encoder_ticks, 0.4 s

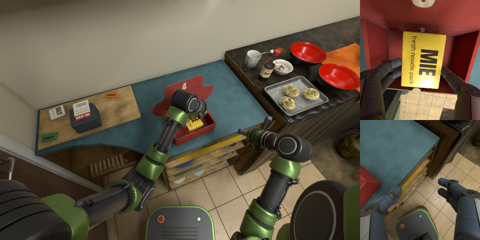R joints 28 -15 140 42 -95 89, 432 -315 132, 49 -21 -85, -39 -92 0, 73, tips 0 -46 146, 12 44 147, -12 44 146. L joints -31 17 101 15 -82 145, 541 -60 84, 12 9 -99, 42 -91 -3, 76, tips 0 50 145, 12 -43 146, -12 -43 145. Torso joints 645. Base. Head 0 57. Camera 104 -2 778, 54 0 -84, 0 -100 0
2361,1877,3645,2529,969,3065,73,0,-46,146,12,44,147,-12,44,146,1700,2242,3197,2216,1117,3697,76,0,50,145,12,-43,146,-12,-43,145,645,0,0,2048,2047,2700

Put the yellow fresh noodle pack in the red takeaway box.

2361,1877,3644,2529,969,3065,74,0,-46,145,12,45,147,-12,45,146,1705,2214,3127,2225,1214,3664,61,0,43,145,12,-37,145,-12,-37,145,646,0,0,2048,2047,2700
